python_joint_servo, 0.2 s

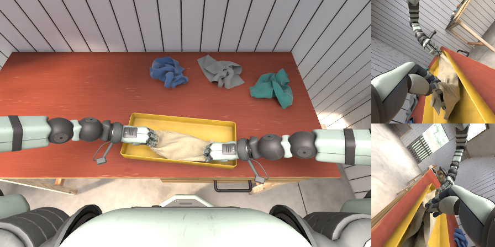R joints 93 64 45 135 4 -3 -132, 294 -76 933, 11 37 -92, 0 93 37, 0, tips 10 39 105, 19 42 105, 1 42 107, -10 38 102. L joints 105 62 33 124 -3 -19 -129, 347 115 935, 11 -41 -91, 2 91 -41, 0, tips 11 -35 104, 18 -41 105, 4 -35 102, -11 -38 102. Torso joints 802. Base. Head 0 62. Camera 118 0 1516, 47 0 -88, 0 -100 0
right.servo_j([1.620, 1.123, 0.786, 2.363, 0.065, -0.052, -2.298])
right.gripper.move(0.000)
right.move_thumb(0.010, 0.039, 0.105)
right.move_index(0.019, 0.042, 0.105)
right.move_middle(0.001, 0.042, 0.107)
right.move_ring(-0.010, 0.038, 0.102)
left.servo_j([1.833, 1.084, 0.573, 2.162, -0.052, -0.328, -2.253])
left.gripper.move(0.000)
left.move_thumb(0.011, -0.035, 0.104)
left.move_index(0.018, -0.041, 0.105)
left.move_middle(0.004, -0.035, 0.102)
left.move_ring(-0.011, -0.038, 0.102)
torso.move(0.802)
base.move(0.000, 0.000, 0.000)
head.move(0.001, 1.082)

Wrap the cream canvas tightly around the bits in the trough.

right.servo_j([1.618, 1.123, 0.780, 2.374, 0.070, -0.050, -2.280])
right.move_thumb(0.015, 0.060, 0.096)
right.move_index(0.015, 0.027, 0.099)
right.move_middle(0.004, 0.032, 0.102)
left.servo_j([1.839, 1.095, 0.564, 2.180, -0.044, -0.322, -2.254])
left.move_thumb(0.019, -0.073, 0.078)
left.move_index(0.014, -0.016, 0.090)
left.move_middle(0.004, -0.028, 0.098)
head.move(0.004, 1.080)
